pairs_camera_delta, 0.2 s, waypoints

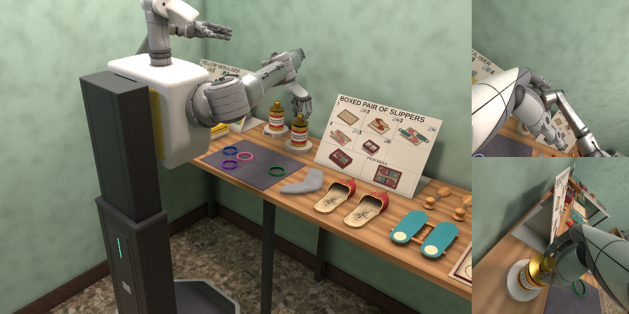R 280 -181 1800, 1 88 47, 69 33 -64, 29, tips 15 28 134, 27 73 136, 6 75 136, -11 46 60. L -58 -491 1640, 86 36 -35, -47 30 -83, 104, tips 9 10 133, 25 -112 135, 6 -113 135, -11 -113 131. Base. Camera 857, -1 -88 -47

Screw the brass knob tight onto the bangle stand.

R: position x=+0 y=+0 z=+0 grip=+10 thumb thumb_x=-1 thumb_y=-4 thumb_z=+0 index index_x=-1 index_y=+7 index_z=-1 middle middle_x=+0 middle_y=+5 middle_z=-1 ring ring_x=+0 ring_y=-2 ring_z=+5 | L: position x=+0 y=+0 z=+0 thumb thumb_x=+0 thumb_y=+0 thumb_z=+0 | base forward=+0 left=+0 turn_left=+0.0
